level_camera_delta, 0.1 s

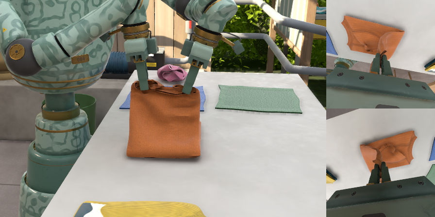R -46 306 1067, 15 99 -3, 10 1 99, 7. L 61 308 1045, -31 95 4, -11 0 -99, 7. Base. Camera 1269, 0 33 94, 100 0 0

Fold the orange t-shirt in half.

R492500491500502501498 L492501488499503500497 B498501513
